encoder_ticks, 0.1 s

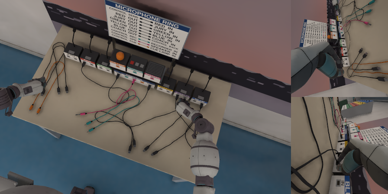R joints 37 45 -31 80 100 -38 -110, 786 -331 45, 71 5 -70, 9 98 16, 1, tips 17 42 153, 24 73 155, 9 55 78. L joints 107 95 -120 127 28 -22 -6, 551 457 212, 62 36 -70, -51 86 0, 12, tips 21 -35 154, 23 -81 155, 8 -54 93. Torso joints 546. Base. Camera 218 -181 1477, 34 5 -94, 34 -94 7
2472,2561,1693,2959,3183,1620,796,1,17,42,153,24,73,155,9,55,78,3263,3134,684,3497,2369,1797,1985,12,21,-35,154,23,-81,155,8,-54,93,546,0,0,2048

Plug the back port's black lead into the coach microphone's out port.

2480,2555,1692,2949,3180,1618,796,0,19,50,151,25,65,153,9,55,78,3263,3134,684,3496,2369,1797,1985,12,21,-36,154,23,-81,155,8,-54,92,546,0,0,2048
